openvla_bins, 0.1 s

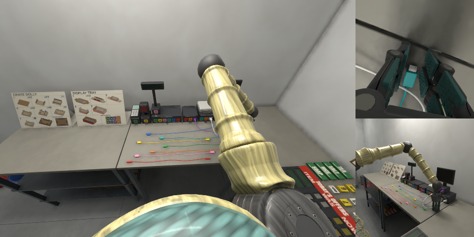R 504 127 970, 5 74 67, 13 66 -74, 26. Base. Head -27 42. Camera 763, 0 -74 -67

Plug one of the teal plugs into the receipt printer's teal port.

121 129 128 128 128 128 60 128 128 128 128 128
